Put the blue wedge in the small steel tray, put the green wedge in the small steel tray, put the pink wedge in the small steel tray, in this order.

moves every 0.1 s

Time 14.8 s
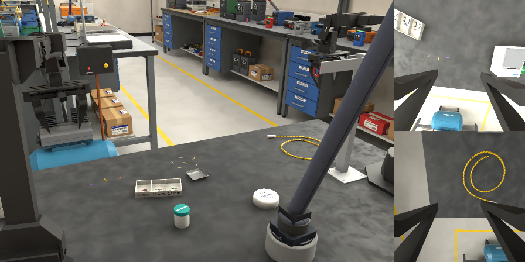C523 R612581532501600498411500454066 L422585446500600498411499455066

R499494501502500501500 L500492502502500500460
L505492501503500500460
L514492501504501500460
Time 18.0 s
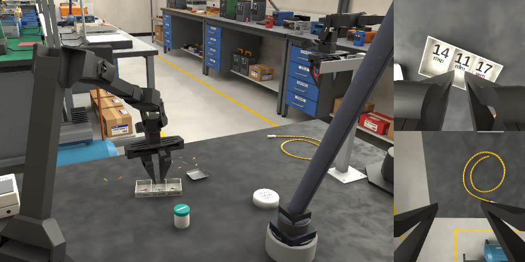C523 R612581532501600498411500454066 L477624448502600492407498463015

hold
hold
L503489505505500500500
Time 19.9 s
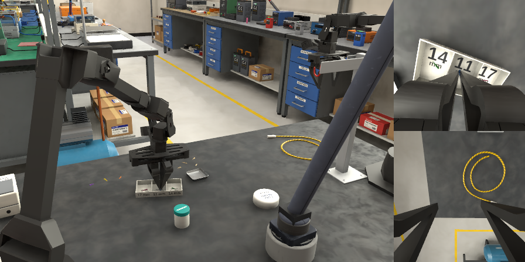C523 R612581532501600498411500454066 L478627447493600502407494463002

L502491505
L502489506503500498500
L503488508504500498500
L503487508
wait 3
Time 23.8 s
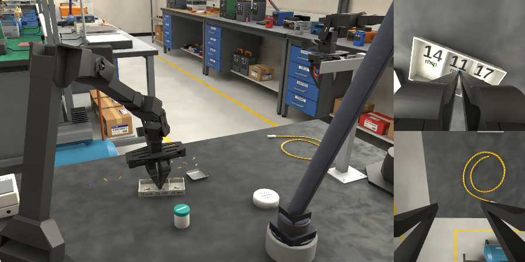C523 R612581532501600498411500454066 L478627447500600505407502463002

L520460516504493499500
L530462520502491500500
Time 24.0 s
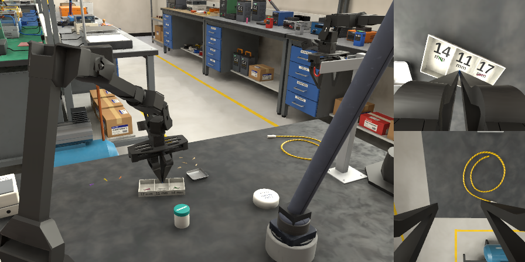C523 R612581532501600498411500454066 L480622449500600506409502459002

L543469526500488500500
L553478531499487500500
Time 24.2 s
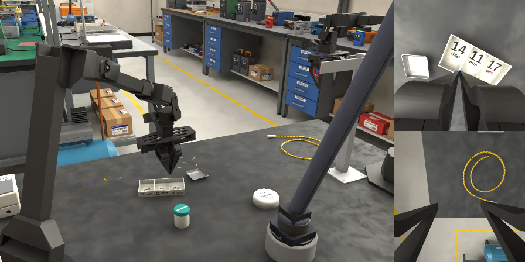C523 R612581532501600498411500454066 L486618453499600505412501452002

L558487533499486499500
L559494532500486499500
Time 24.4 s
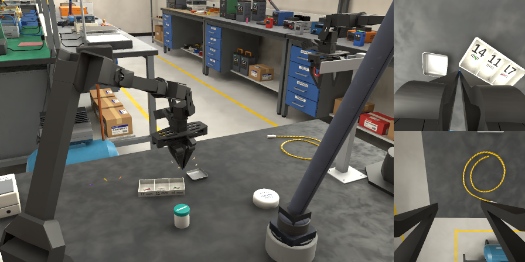C523 R612581532501600498411500454066 L495617458498600503416500445002

L549500527500488498500
L538504521501490498500
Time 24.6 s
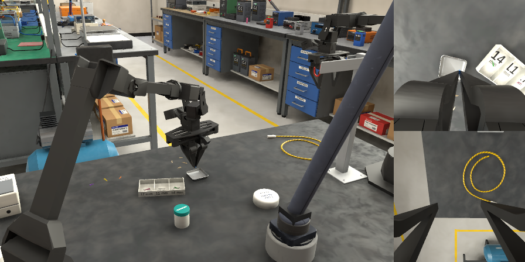C523 R612581532501600498411500454066 L502619461498600502420499439002

L524503516501493498500
L514500512
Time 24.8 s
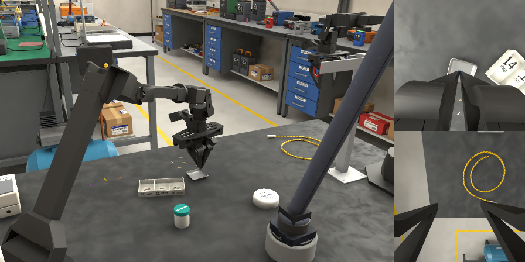C523 R612581532501600498411500454066 L505621463498600501423499436002

hold
hold
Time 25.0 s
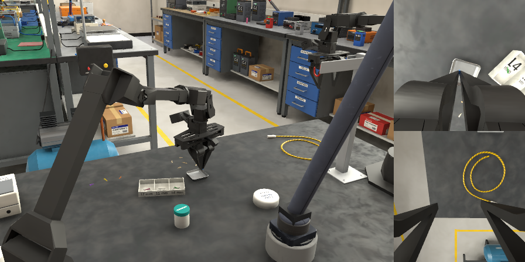C523 R612581532501600498411500454066 L506622464498600501423499436002

hold
hold
L504493503502499499500
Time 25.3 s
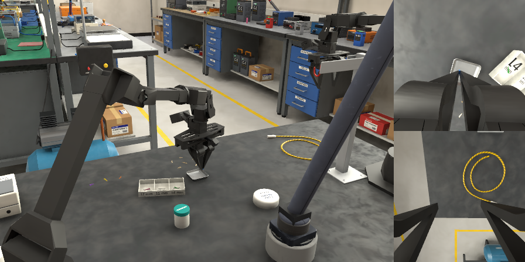C523 R612581532501600498411500454066 L506622464498600501423499436002

L503497501
L502500501502500500500
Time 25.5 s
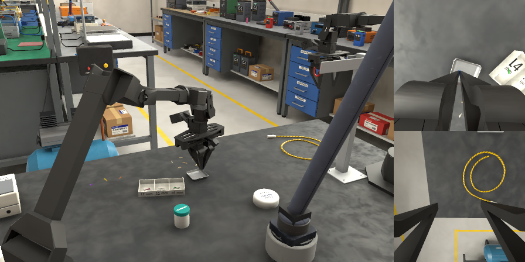C523 R612581532501600498411500454066 L506622464498600501424499435002

L502504501501500500500
L502506501
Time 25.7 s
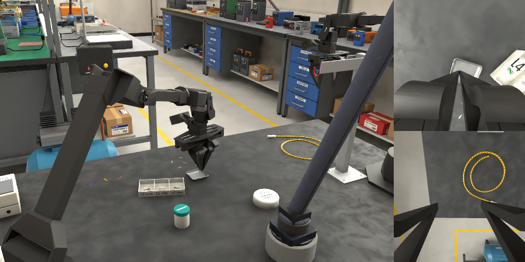C523 R612581532501600498411500454066 L506624464498600501424499435002

L503507501
L503505501
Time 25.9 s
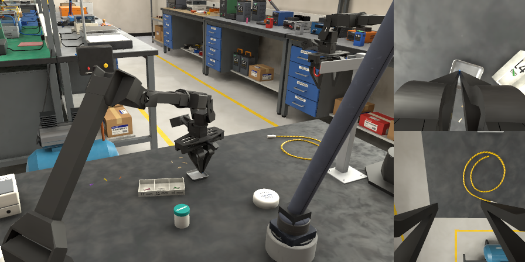C523 R612581532501600498411500454066 L506625464497600501424498435002

L503503500
hold
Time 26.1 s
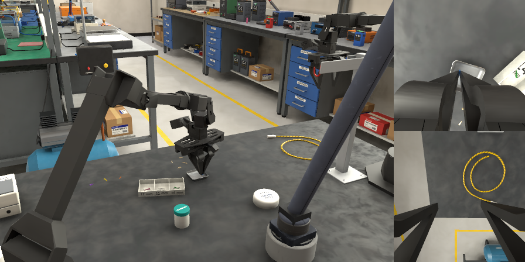C523 R612581532501600498411500454066 L506627464497600501424498435002

hold
hold
hold
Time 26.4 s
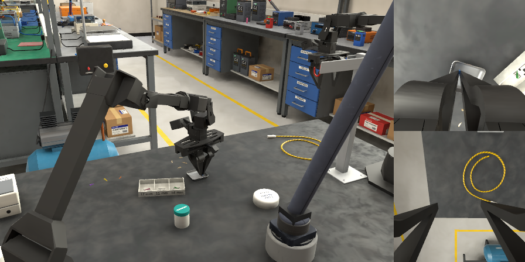C523 R612581532501600498411500454066 L506627464497600501424498435002

L503495501501500500507
hold
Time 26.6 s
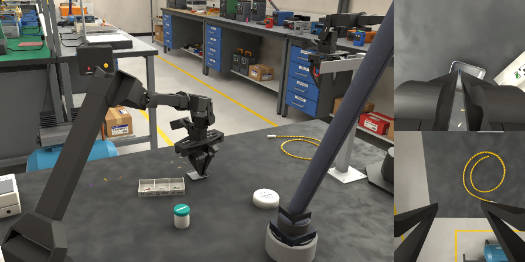C523 R612581532501600498411500454066 L506627464497600500424498435008

L503495501
L504494501502500499500
